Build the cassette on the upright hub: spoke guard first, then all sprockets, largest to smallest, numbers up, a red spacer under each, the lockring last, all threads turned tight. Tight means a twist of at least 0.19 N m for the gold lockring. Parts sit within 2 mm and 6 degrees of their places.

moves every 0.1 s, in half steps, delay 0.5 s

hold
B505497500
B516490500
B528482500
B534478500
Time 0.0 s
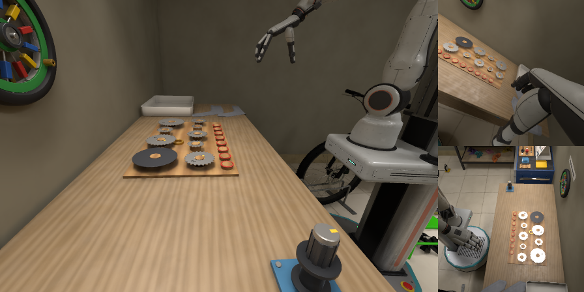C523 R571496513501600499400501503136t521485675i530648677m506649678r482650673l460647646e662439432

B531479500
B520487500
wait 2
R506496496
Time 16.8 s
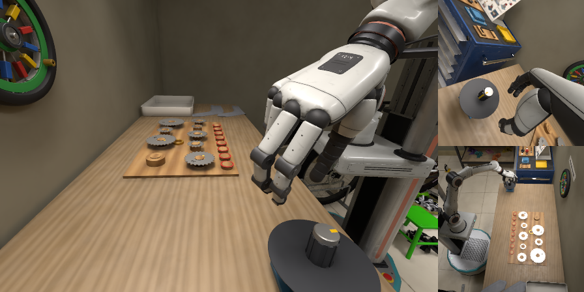C523 R532543319491599512414498450074t521521677i533616678m509616678r486557593l470555584e620450411

R468520604497490496500t500503500
R471520599498490495500t500501500i500499500m500499500
R472520595498490495500t500501500i500499500m500499500
R471520595497490496500t500504499i500497499m500498499r500500499l500501499
R472522591497490496500t500501500i500499500m500499500r499500500l501500500
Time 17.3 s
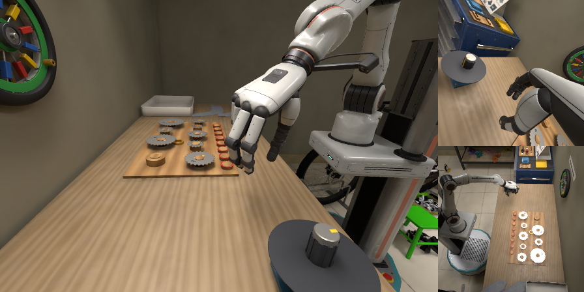C523 R523549348494600506420499440060t521526677i533607678m509607678r486557593l470555584e623443428

R476526584498490495500r500500501
R479530572499492497500l500500501
R485534555499494497500
R493536534t500501500
R497528516
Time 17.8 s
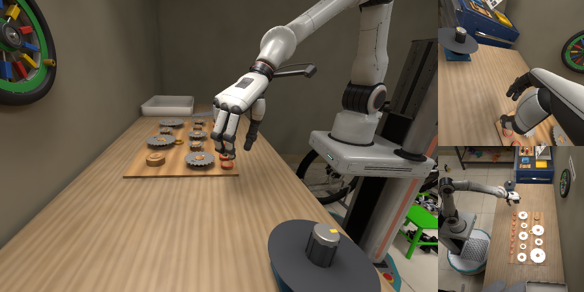C523 R515555374498600502426500433051t522530676i533602678m509603677r486557593l470556584e621442436

R501518507
hold
hold
R502498501
hold
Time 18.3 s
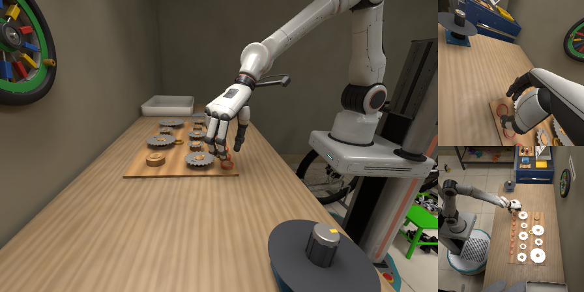C523 R511564389501600500430501429052t521530677i533603678m509603678r486557594l469555585e615444439

R502504501
R499518502
R496530503
R499532502
R501524503
R502514501
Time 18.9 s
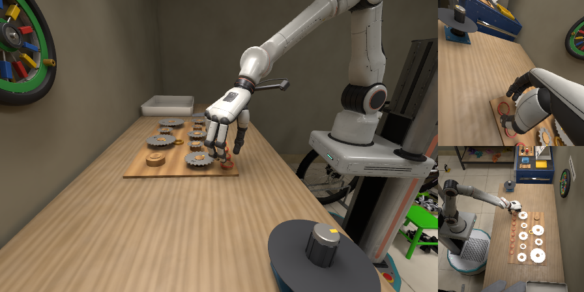C523 R511566389501600500430501429052t521530677i533603678m509603678r486557594l469556585e613445439

R502504501
R502500501
hold
hold
Rt500504500i500496500m500496500
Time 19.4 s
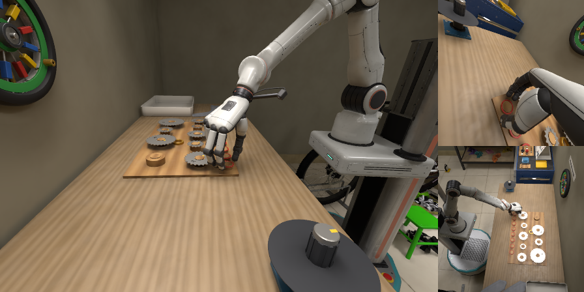C523 R510573389501600500430501429052t521530677i533603678m509603678r486557594l469556585e609446438

Rt500505500i500494500m500495500
Rm500495500
Rt500504500i500494500m500495500
Rt500504500i500494500m500495500
Ri500494500m500495500
Rt500499500i500498500m500495500
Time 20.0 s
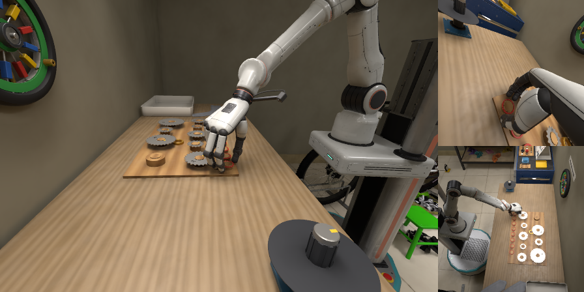C523 R510574389501600500430501429050t521531677i533602678m509602678r486557594l469556585e609447438

Rt500503499i500498499m500499499r500500499l501500499
Rt500508498i500497499m500499499r500500496l501500496
Rt500507499i500498499m500500499
R501494503m500498499r500500496l501501496
R501480503i499497499r500500496l501501496
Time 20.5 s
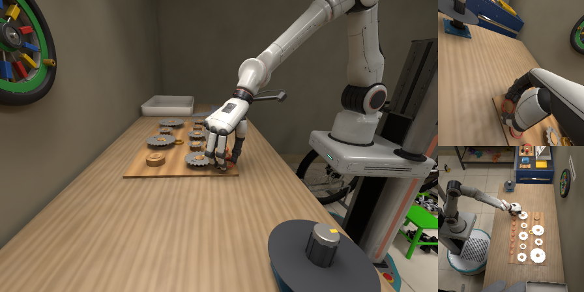C523 R510574389501600500430501429036t522536677i534593679m509594678r486557594l469556585e609447438

R503462499t501505499r499500496
R506442492r499500496l500501497
R510432478t501506499r500501496l500501497
R519432447r500501497
R528446418t501507498m500497499r500501497l500501498
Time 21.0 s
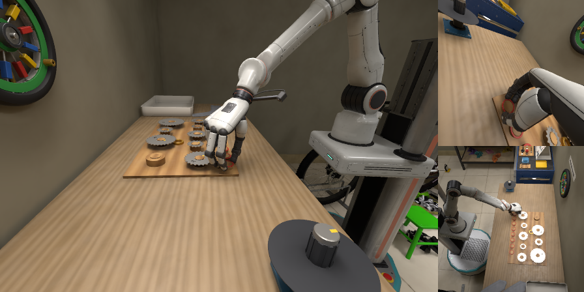C523 R510573389501600500430501429035t521537676i534593678m509594678r486557589l470556580e609447438

R534460401i500496499r499501497l500501498
R535470397l500501498
R534474395r500502498l500501498
R534476395
R536476395
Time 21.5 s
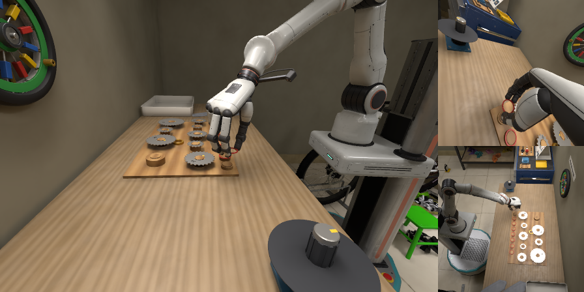C523 R513558380501600500430501429035t522537677i533593678m509594677r486558584l470558575e617443438

R536474395r499502499
R536474395
R535476397
R534476395
R534480395
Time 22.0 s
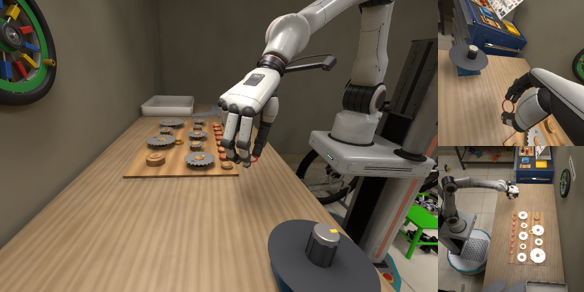C523 R521551352501600501430501429035t522537676i534593678m509594677r486560580l469559573e619444432

R535486397
R535492404
R529500416
R523508433
R513516464
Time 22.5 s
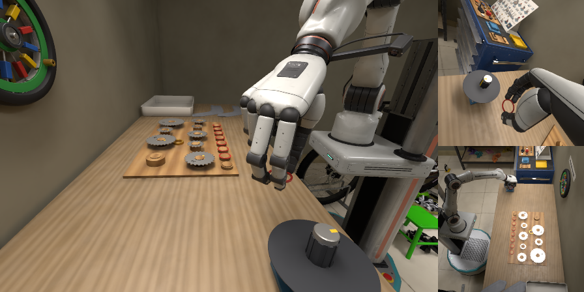C523 R530544323501600502430502429035t522537676i534593678m509594677r485561580l469559572e618447421

R507518486
hold
R501502503
R500498504497500501500
hold
